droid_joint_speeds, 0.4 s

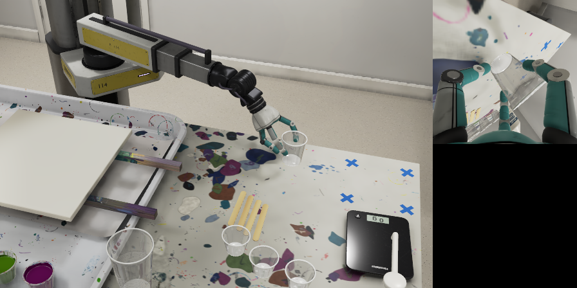R joints -26 71 101 4 -48 -5, 741 352 46, 58 33 -74, 65 36 67, 67, tips 0 -37 146, 39 20 146, -39 21 146. Torso joints 529. Camera 1823 -508 1105, -69 39 -61, 49 87 1

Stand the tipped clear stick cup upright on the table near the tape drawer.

[0.01, -0.005, -0.005, 0.03, 0.01, -0.01, 0.37, 0.000, -0.042, 0.002, 0.033, 0.019, 0.003, -0.034, 0.020, 0.003, 0.000]
